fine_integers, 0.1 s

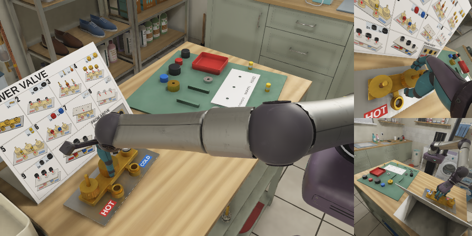R 619 322 920, -1 1 -100, 86 -51 -2, 64, tips 15 7 124, 24 86 125, 7 87 125, -10 41 64, -22 40 57. Base. Camera 115 682 1577, 45 -62 -64, -81 -59 0
61929,32218,91977,-27173,-15452,120,6415,1495,702,12397,2373,8583,12529,659,8652,12536,-984,4057,6358,-2186,4000,5689,0,0,0

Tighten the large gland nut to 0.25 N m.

61826,32102,91855,-22069,-22284,60,6340,1479,758,12409,2336,8627,12533,652,8655,12542,-984,4059,6559,-2156,3987,5783,-14,-19,1
